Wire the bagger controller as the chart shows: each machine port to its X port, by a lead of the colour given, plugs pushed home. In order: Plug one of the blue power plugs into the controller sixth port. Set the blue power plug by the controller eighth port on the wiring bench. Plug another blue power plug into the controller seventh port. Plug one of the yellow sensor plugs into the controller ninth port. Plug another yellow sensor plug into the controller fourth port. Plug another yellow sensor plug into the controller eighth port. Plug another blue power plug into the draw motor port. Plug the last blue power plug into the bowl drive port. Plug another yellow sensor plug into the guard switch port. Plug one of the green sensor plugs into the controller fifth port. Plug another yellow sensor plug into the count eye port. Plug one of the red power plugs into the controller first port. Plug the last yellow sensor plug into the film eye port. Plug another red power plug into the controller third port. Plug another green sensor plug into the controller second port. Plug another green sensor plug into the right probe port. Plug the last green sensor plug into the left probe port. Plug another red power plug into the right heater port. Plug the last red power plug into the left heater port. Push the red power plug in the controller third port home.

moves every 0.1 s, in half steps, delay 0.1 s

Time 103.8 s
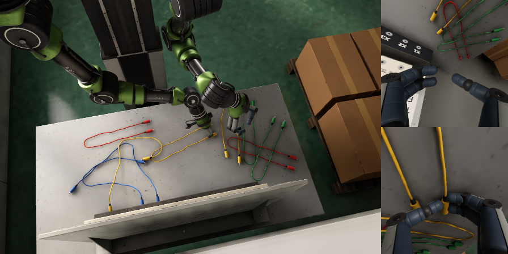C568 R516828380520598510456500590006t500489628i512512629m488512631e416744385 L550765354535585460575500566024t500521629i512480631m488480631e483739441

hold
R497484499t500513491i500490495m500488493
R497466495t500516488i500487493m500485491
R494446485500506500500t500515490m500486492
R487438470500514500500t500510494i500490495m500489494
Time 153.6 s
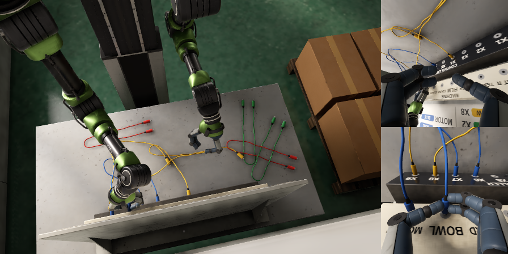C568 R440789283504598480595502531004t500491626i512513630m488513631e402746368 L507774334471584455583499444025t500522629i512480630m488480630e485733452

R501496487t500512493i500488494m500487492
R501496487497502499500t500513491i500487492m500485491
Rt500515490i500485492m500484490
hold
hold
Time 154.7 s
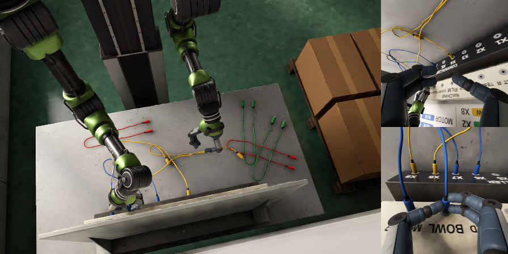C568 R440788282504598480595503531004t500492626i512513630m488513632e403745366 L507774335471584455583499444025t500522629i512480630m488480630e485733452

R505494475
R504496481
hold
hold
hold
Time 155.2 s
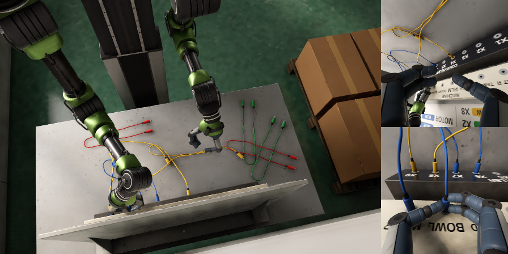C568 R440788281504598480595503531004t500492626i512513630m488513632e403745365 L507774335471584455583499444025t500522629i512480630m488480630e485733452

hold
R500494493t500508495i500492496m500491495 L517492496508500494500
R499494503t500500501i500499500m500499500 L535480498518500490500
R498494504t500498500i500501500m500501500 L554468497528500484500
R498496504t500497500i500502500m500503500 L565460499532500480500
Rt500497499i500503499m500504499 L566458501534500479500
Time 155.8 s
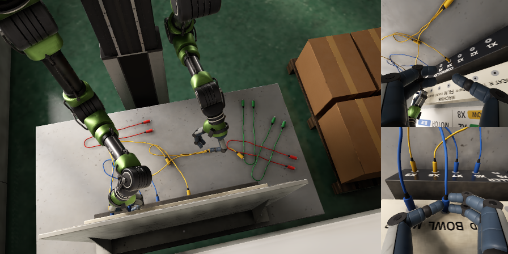C568 R440788281504598479595503531007t500490627i512515631m488514632e403745366 L513771335476590463583500444025t500522629i512480630m488480630e485736447

R499496506t500492500i500507499m500507499 L559460505531500481500
R499482516t500492502i500507499m500505499 L541472506
R499466527t500493502i500504500 L521484505510500493500
R505456550500498500500t500496502i500500501
R515458572499496498500i500498500
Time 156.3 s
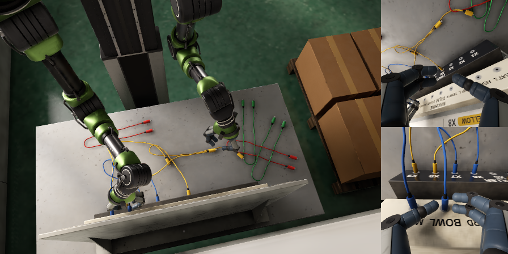C568 R440785283504598479595503530023t500481628i512522630m488520631e402745367 L523766335485596478583500444025t500522629i512480630m488480630e488742433

R533482594497494495500
R549508607495490493500i500499500
R558532613494488492500t500499500
R562540615495488489500
R562544615495488486500
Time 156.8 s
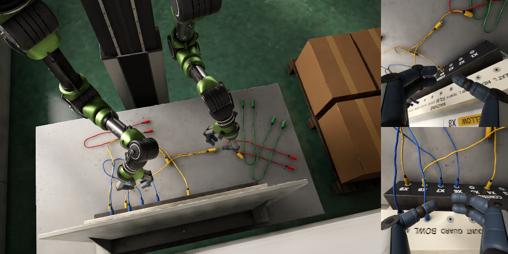C568 R449784303509597476593500536024t500479629i512520631m488520631e397747377 L523765336485597479583500444025t500522629i512480630m488480630e488742433

R562546615497488485500
R564546614498488487500
R564546614500488486500
R563552610502490489500
R558560603504494492500
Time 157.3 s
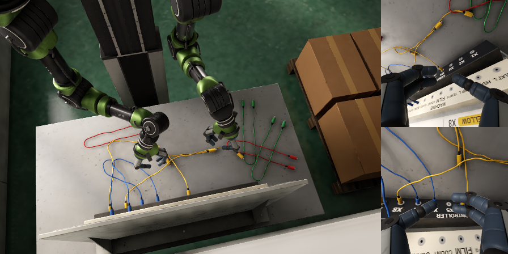C568 R462793326519595475590493544024t500479629i512520631m488520631e389747383 L523765336485597479583500444025t500522629i512480630m488480630e488742433

R548572581506500498500
R534582557506506505500
R520578532507510510500
R510566518506510513500
R505542507504506509500
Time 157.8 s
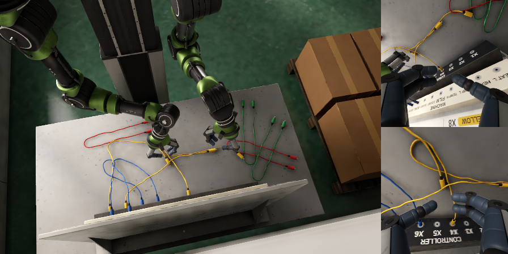C568 R471809340517596477591494541024t500479629i512520631m488520631e393747382 L523765336485597479583500444025t500522629i512480630m488480630e488742433

R499522503
hold
hold
hold
hold
hold
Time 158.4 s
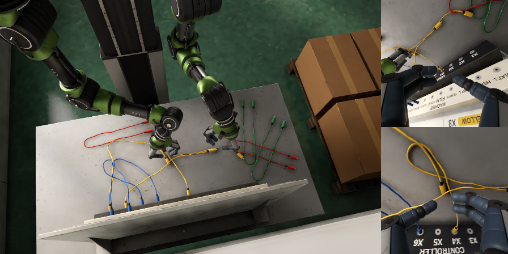C568 R471813340513597478592496540024t500479629i512520631m488520631e397747381 L523765336485597479583500444025t500522629i512480630m488480630e488742433

R496518505501494504500
R494536509503488508500
R492548510503486508500
R493548507502486506500
R495542506
R497534502
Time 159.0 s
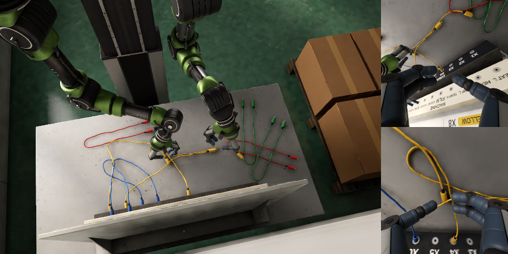C568 R470819342511597480589499546024t500479629i512520631m488520631e397747381 L523765336485597479583500444025t500522629i512480630m488480630e488742433

R498526501
R498520501
R493512497
R487506495
R483504492
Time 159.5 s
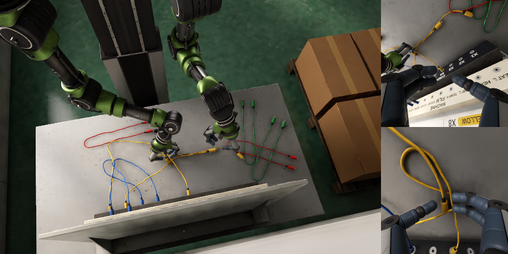C568 R469825342511597480588500548024t500479629i512520631m488520631e398747381 L523765336485597479583500444025t500522629i512480630m488480630e488742433

R480506492
R482506491
R485506489
R494504487
R504502485
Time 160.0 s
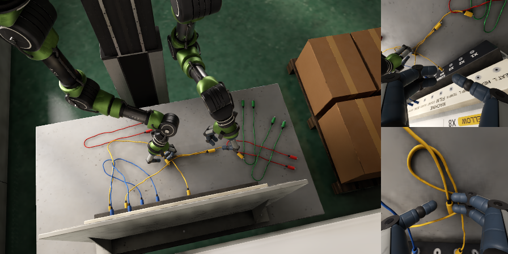C568 R466826340511597481588500548024t500479629i512520631m488520631e396747381 L523765336485597479583500444025t500522629i512480630m488480630e488742433

R510502483
R512502482
R505504494
R498504504i500501501
R495508511i500502501
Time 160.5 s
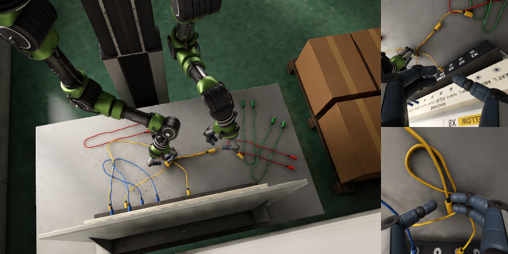C568 R467827337511598481588500548024t500479629i512519630m488520631e398747380 L523765336485597479583500444025t500522629i512480630m488480630e488742433

R494510509
hold
Ri500503502
Ri500503503
Ri500504503m500499499
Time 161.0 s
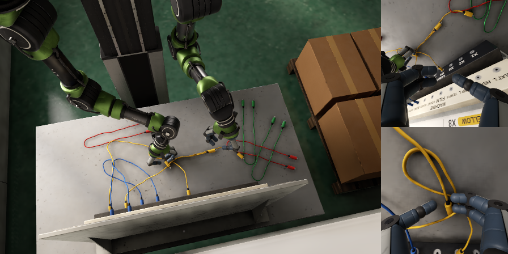C568 R467827338511597481588499547024t500479629i512519629m488520631e398747380 L523765336485597479583500444025t500522629i512480630m488480630e488742433

hold
Ri500504504
hold
Ri500505504
Ri500505504
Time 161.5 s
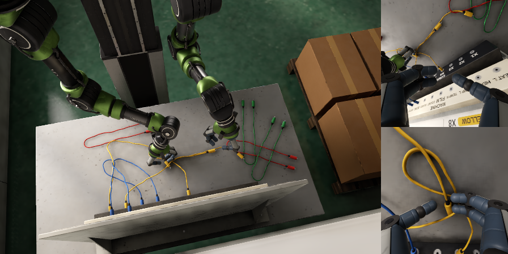C568 R467827338511597481588499547023t500479629i512519629m488520630e398747380 L523765336485597479583500444025t500522629i512480630m488480630e488742433

Rt500504500i500499503m500496500
Rt500505500i500497502
R496504505i500497501m500496500
Rt500505500i500496501m500496500
Rt500505500i500496501m500496500
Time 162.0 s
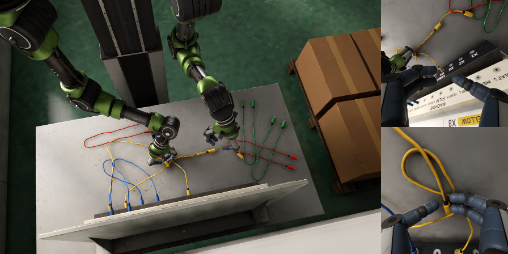C568 R467827338511597481588499547016t500483629i512517630m488516630e398747380 L523765336485597479583500444025t500522629i512480630m488480630e488742433

Rt500505500i500496501m500496500
Rt500505500i500501501m500495500
Rt500505500i500502501
Rt500505500m500495500
Rt500501499i500499500m500498499
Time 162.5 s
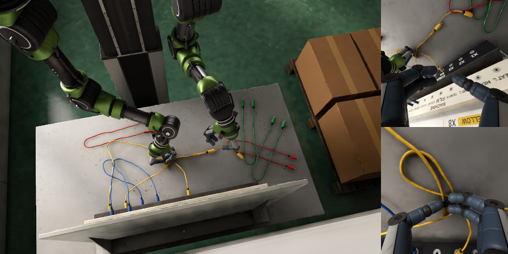C568 R467827338511597481588499547006t500490629i512515629m488511631e398747381 L523765336485597479583500444025t500522629i512480630m488480630e488742433

Rt500505496i500495499m500495497
R496502501t500508494i500492498m500492495
R496498501
R491496501
R484494501t500505497i500498500m500493497
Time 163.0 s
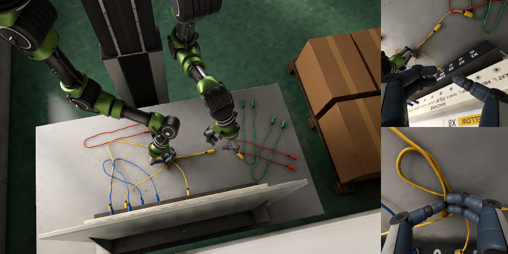C568 R467827338511598481588500547001t500493628i512510628m488512631e397747381 L523765336485597479583500444025t500522629i512480630m488480630e488742433

R477494501t500503499i500501501m500495498
R470496502t500502499
R470498502
R473502499
R477504499
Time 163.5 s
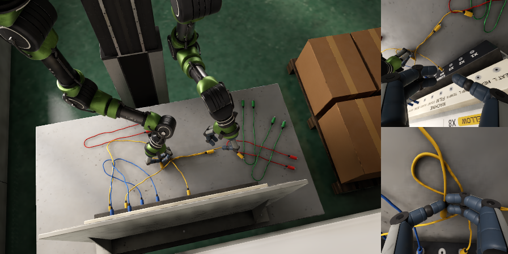C568 R463826338511597481588500547001t500493628i512510629m488511631e393747382 L523765336485597479583500444025t500522629i512480630m488480630e488742433

hold
hold
hold
hold
Rt500501499i500501500m500497498
Rt500495501i500504501m500502499
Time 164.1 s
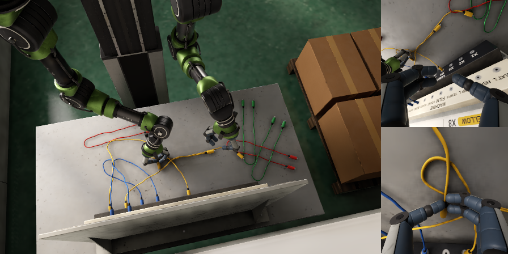C568 R460827338511597480588500547001t500493628i512511629m488511631e391747382 L523765336485597479583500444025t500522629i512480630m488480630e488742433

Rt500489501i500508501m500507499
Rt500487501i500508501m500509500
hold
hold
hold
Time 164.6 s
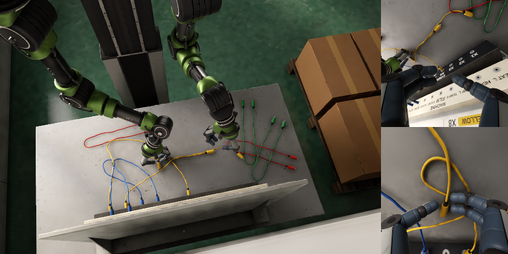C568 R460827338511597480588500547021t500480629i512519630m488518630e391747382 L523765336485597479583500444025t500522629i512480630m488480630e488742433

hold
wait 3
R500496500
hold
R502494496
R502494496
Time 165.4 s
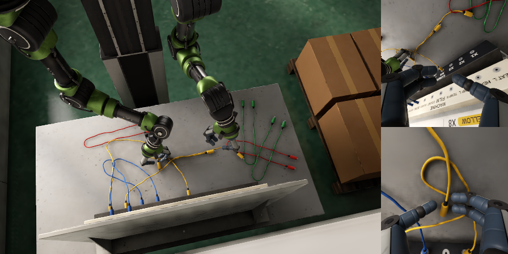C568 R460827338511597480588500548024t500479629i512520630m488520631e391747382 L523765336485597479583500444025t500522629i512480630m488480630e488742433

R502496496
hold
hold
hold
R499500498500508500500
R501500497500518500500
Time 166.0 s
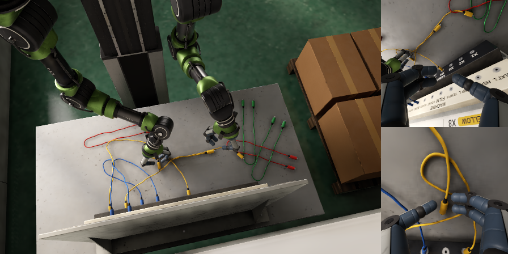C568 R460826337511597480588500547024t500479629i512520630m488520631e391747382 L523765336485597479583500444025t500522629i512480630m488480630e488742433

R504502495500530500500
R504504495500536500500
R504508495498530501500
R502510496498520501500
R501508497500510500500
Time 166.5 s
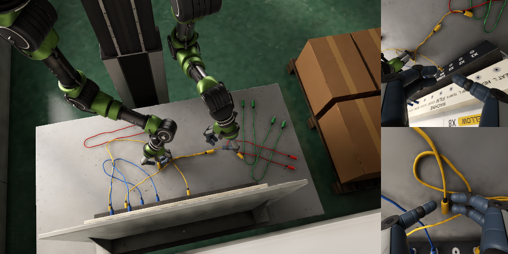C568 R461827336507597479595500530024t500479629i512519630m488520631e396747381 L523765336485597479583500444025t500522629i512480630m488480630e488742433

R499506498i500502502
hold
Ri500503503
hold
Ri500504504
Rt500505500i500498503m500495500
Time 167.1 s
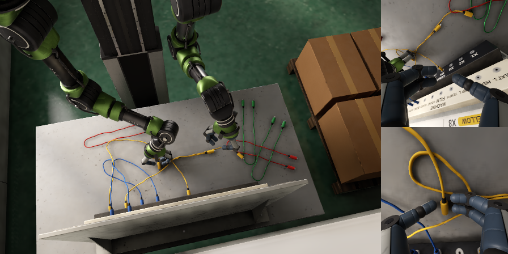C568 R461827335506598479597500526023t500479629i512518628m488520631e398747380 L523765336485597479583500444025t500522629i512480630m488480630e488742433

Ri500497502
R497502499t500505500i500497502m500495500
Rt500505500i500497502m500495500
Rt500505500i500502502m500495500
R496504501t500505500m500495500
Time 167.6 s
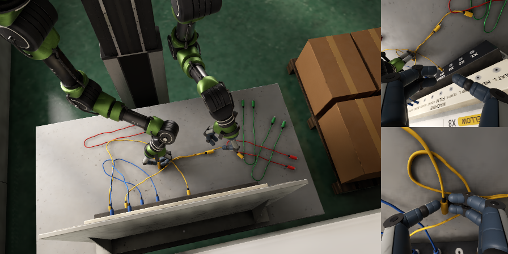C568 R462827335506597479597500526012t500486629i512515629m488513631e398747380 L523765336485597479583500444025t500522629i512480630m488480630e488742433

Rt500505500m500498500
Rt500502499i500499501m500498499
Rt500505496i500495499m500494496
Rt500509494i500492498m500491495
Rt500509494m500490495
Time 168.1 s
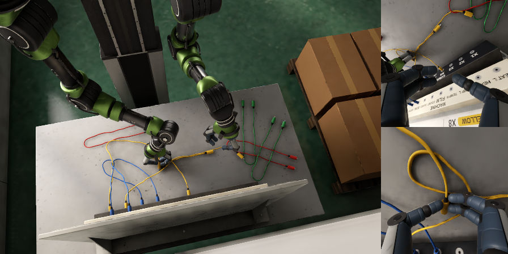C568 R461827335506597479597500526006t500490628i512514629m488512631e398747380 L523765336485597479583500444025t500522629i512480630m488480630e488742433

Rt500507496
hold
hold
Rt500507496
hold
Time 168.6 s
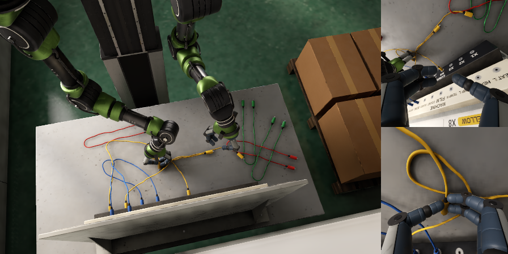C568 R462827335506597478597500526004t500491627i512513629m488512632e398747380 L523765336485597479583500444025t500522629i512480630m488480630e488742433

hold
R498486501
R498468501t500512492i500491496m500486492
R499446498501498497500t500515489i500488494m500483490
R498430497500496493500t500516488m500483489
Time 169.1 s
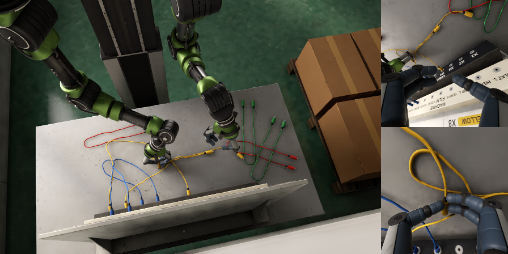C568 R462824335506597479596500526004t500491627i512512629m488512632e397747380 L523765336485597479583500444025t500522629i512480630m488480630e488742433

R494410492497490485500
R493394483496486481500i500488493
R487392460496488481500m500482489
R483398436498490487500
R481410411500496493500
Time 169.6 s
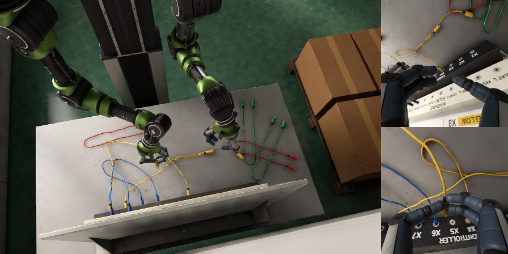C568 R461805331518596478594490533003t500491627i512511629m488512632e389747383 L523765336485597479583500444025t500522629i512480630m488480630e488742433

R479422395502500499500
R478430387506502501500
R477436385507502500500
R479446391507502500500
R483460400507502500500
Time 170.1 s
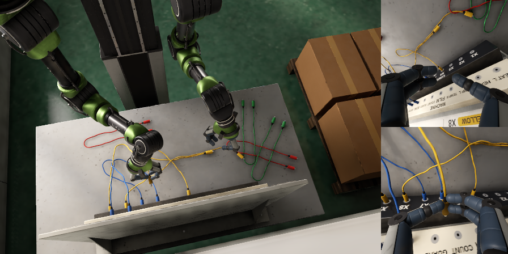C568 R456790309520596482593487533003t500491627i512511629m488512632e394747380 L523765335485597479583500444025t500522629i512480630m488480630e488742433

R490482415
R497500432
R499512450500500500500
R502516464
R502512479
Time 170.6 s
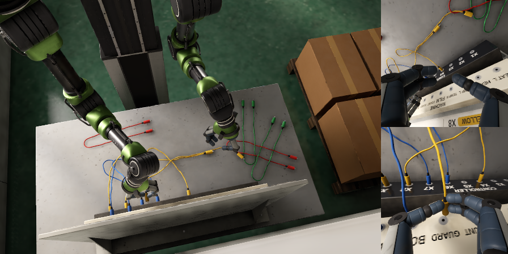C568 R455788293520597485594485532003t500491627i512511629m488513632e402746370 L523765335485597479583500444025t500522629i512480630m488480630e488742433

hold
hold
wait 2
R498498501502502499500
R498496497504504499500
R500496493507506500500
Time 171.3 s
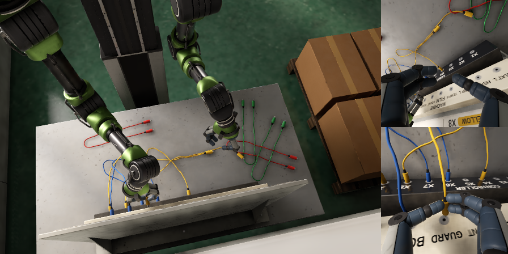C568 R455789291520597485594485532003t500491627i512511629m488513632e403745368 L523765336485597479583500444025t500522629i512480630m488480630e488742433

R500494490507506500500
R500496490507506500500
R499498491
R500498490
R500498490
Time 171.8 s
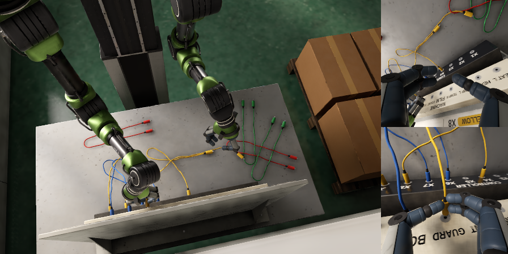C568 R456789289520597489595484527003t500491627i512511629m488513632e406745365 L523765335485597479583500444025t500522629i512480630m488480630e488742433

R500498490
R502498489
R501496487
R501496484
R501496484
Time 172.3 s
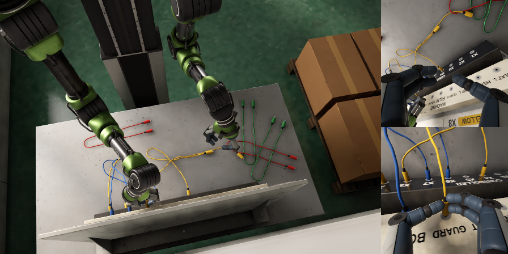C568 R456788288520597489595484527003t500491627i512511629m488513632e407744363 L523765336485597478583500444025t500522629i512480630m488480630e488742433

hold
hold
hold
R504496488
R506494484
R508494480
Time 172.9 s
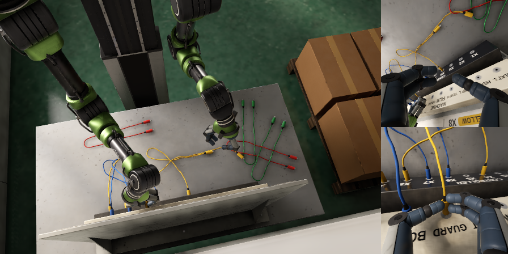C568 R456788287520598490595484527003t500492627i512511629m488513632e407744363 L523765336485597478583500444025t500522629i512480630m488480630e488742433

R509494474
R507496478
hold
hold
hold
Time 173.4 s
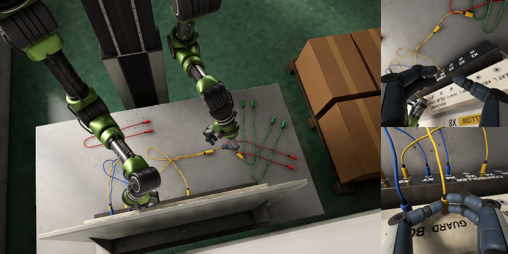C568 R456788285519598490595484527003t500491627i512511629m488513633e408743361 L523765336485597478583500444025t500522629i512480630m488480630e488742433

R504496495t500513490i500490494m500484490
R502498503t500506497i500495498m500493497
R501498504t500499500i500501500m500501500
R501498504t500498500i500502500m500502500
Rt500497500i500504500m500504500
R499494506t500495500i500505500m500505500
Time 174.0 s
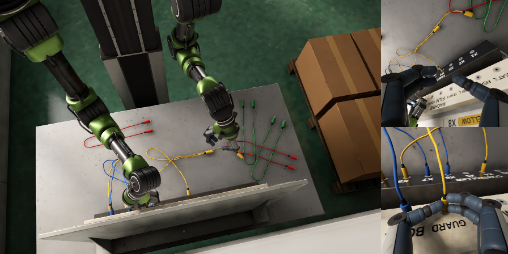C568 R456788285520597489595484527004t500491627i512511629m488513633e408744362 L523765335485597479583500444025t500522629i512480630m488480630e488742433

R495480513497498499500t500491501i500510501m500508499
R488464525496496498500t500492502i500506501m500505499
R474448540492490498500t500494502m500503499
R456442552488482501500m500500499
R436454556482472502500t500498501
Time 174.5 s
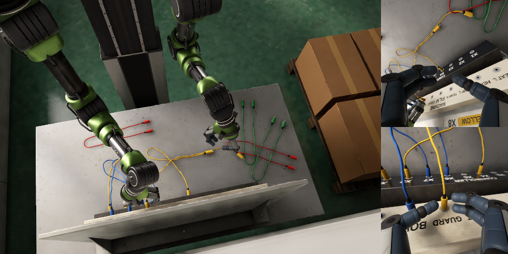C568 R455783288521597487594484529022t500481629i512520630m488520632e406745365 L523765335485597479583500444025t500522629i512480630m488480630e488742433

R421470554479464502500
R411486551476460500500
R407492549474460498500
R405496548473460496500
R406496547474460494500
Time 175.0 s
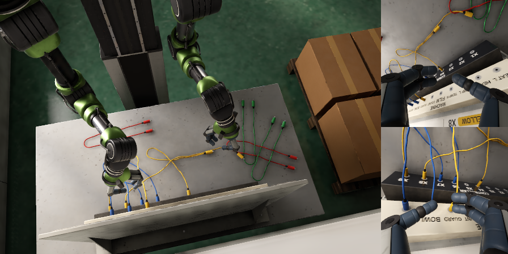C568 R440777299525595479584490553024t500479630i512520630m488520631e389747384 L523765336485597479583500444025t500522629i512480630m488480630e488742433

R409496548475462493500
R415496546476464490500
R420496543479466490500
R423496540480468489500
R428496537484476491500
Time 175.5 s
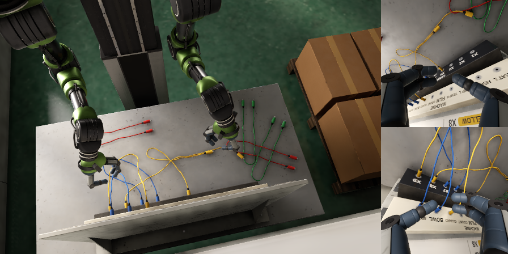C568 R421776308537589472566496575024t500479630i512520630m488520631e376741413 L523765336485597479583500444025t500522629i512480630m488480630e488742433

R435496532485482493500
R455496523
hold
hold
R497500499
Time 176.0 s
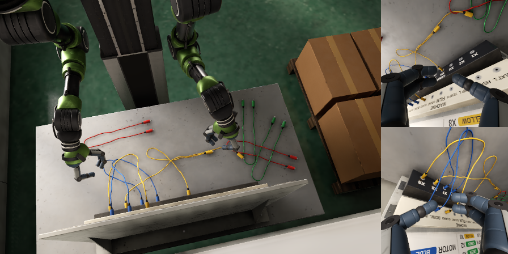C568 R410775314544584470556500583024t500479630i512520630m488520631e385734431 L523765336485597478583500444025t500522629i512480630m488480630e488742433

hold
hold
B499503500
B496510500
B492521500
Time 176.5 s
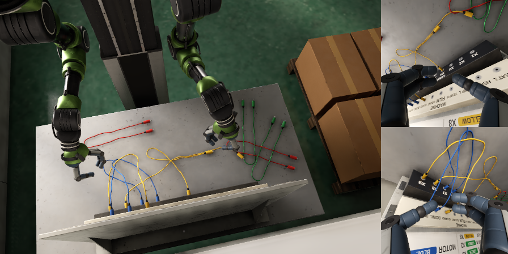C568 R410775314544584470556501583024t500479630i512520630m488520631e385734431 L523765336485597479583500444025t500522629i512480630m488480630e489742433

B487532500
B484542500
B481550500
B478556499
B476560499
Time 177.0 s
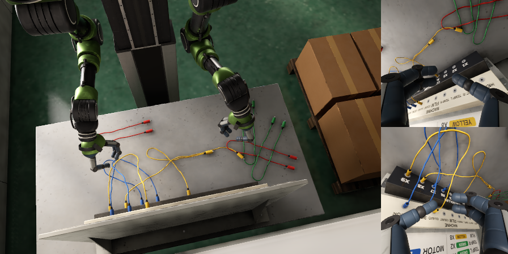C568 R426775324544584470556501583024t500479630i512520630m488520631e401734442 L539765346486597479583500444025t500522629i512480630m488480630e505742443

B476561500
B477560500
B478557499
B480552499
B483545500
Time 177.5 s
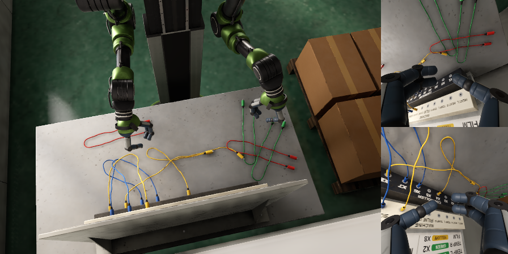C568 R456775344544584469556501583024t500479630i512520630m488520631e431734460 L569765365485597478583500444025t500522629i512480630m488480630e534742462

B486537500
B490527500
B494515500
hold
hold
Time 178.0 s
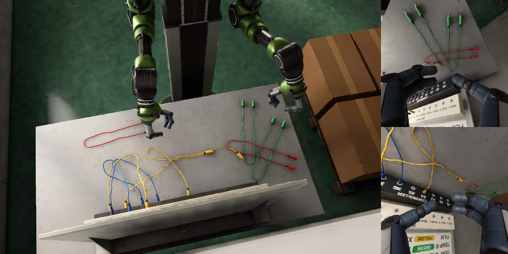C568 R472775354544584469556501583024t500479630i512520630m488520631e447734470 L585765376485596478583500444025t500522629i512480630m488480630e550742472

hold
hold
hold
hold
R518504512500504500500 L516500506500490500500
